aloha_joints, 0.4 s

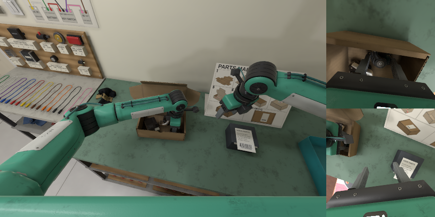R joints 69 61 -69 129 76 -91 46, 479 -258 221, 17 5 -98, 32 -95 0, 65. L joints 61 9 -83 86 61 -90 -21, 533 -62 29, -1 0 -100, -99 11 1, 54. Torso joints 643. Base. Head 0 50. Camera 132 -2 669, 64 0 -77, 0 -100 0
[1.061, 0.156, -1.448, 1.498, 1.071, -1.567, -0.370, 0.49, 1.210, 1.071, -1.199, 2.250, 1.332, -1.596, 0.803, 0.59, 0.643, 0.000, 0.000, 0.000, 0.001, 0.873]

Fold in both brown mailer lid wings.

[1.076, 0.157, -1.436, 1.514, 1.086, -1.589, -0.363, 0.50, 1.196, 1.033, -1.203, 2.232, 1.284, -1.541, 0.734, 0.59, 0.643, 0.000, 0.000, 0.000, 0.001, 0.873]
